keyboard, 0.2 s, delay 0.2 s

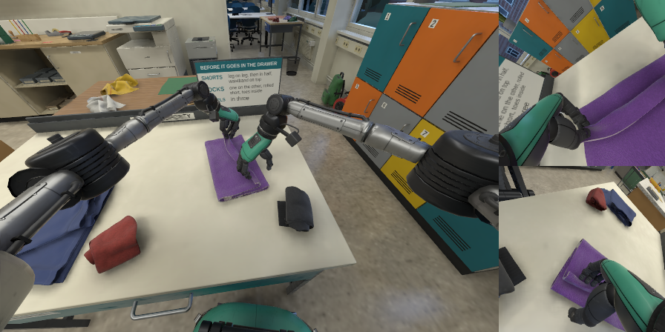R 22 412 365, 20 98 6, -94 21 -29, 56, tips 15 11 125, 21 82 125, 4 82 125, -12 83 122, -28 84 109. L -87 407 556, -11 99 8, -88 -6 -47, 0, tips 15 -35 125, 21 -50 126, 7 -51 125, -13 -49 122, -28 -51 110. Base. Head 6 36. Camera 1233, -1 73 69, 100 2 0

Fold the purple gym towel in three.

R> d6 w2 L> a2 r1 s2 l2 z56 thumb 0 5 -1 index 0 -5 0 middle -2 -2 -1 ring 0 -4 -1
